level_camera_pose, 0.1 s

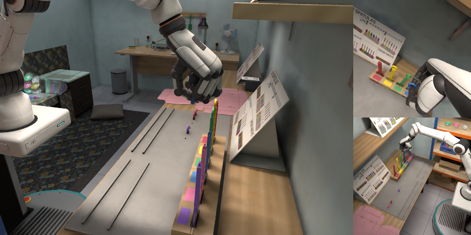R 51 240 625, -13 98 15, 95 17 -27, 0, tips 24 53 154, 26 78 157, 10 64 89, -14 61 79, -31 59 72. Base. Camera 1315, 1 42 91, 100 -3 0
R513560406487598515595517473000t500500500i500500500m500500500r500500500l500500500 B500500500

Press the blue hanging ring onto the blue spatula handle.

R519562396490598516596514477000t500507497i502491495l501500500
